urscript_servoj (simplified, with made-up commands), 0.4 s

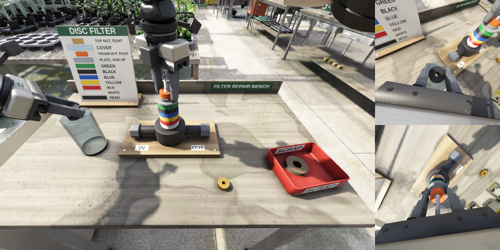R joints 118 -2 -109 65 124 -85 101, 469 53 182, 0 0 -100, -64 -77 0, 45. L joints 101 88 -96 119 106 -51 -19, 441 288 146, 50 -50 -71, -70 -71 0, 35. Torso joints 363. Base. Head 0 43. Camera 122 0 391, 73 0 -69, 0 -100 0
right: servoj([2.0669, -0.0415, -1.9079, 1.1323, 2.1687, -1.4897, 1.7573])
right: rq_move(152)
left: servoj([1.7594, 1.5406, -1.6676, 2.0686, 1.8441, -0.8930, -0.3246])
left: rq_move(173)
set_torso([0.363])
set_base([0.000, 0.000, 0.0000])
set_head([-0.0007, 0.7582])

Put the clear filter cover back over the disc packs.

right: servoj([2.0225, -0.0305, -1.8394, 1.1291, 2.0995, -1.5300, 1.3148])
right: rq_move(189)
left: servoj([1.7583, 1.5409, -1.6685, 2.0684, 1.8437, -0.8913, -0.3256])
left: rq_move(196)
set_base([0.000, 0.000, -0.0002])
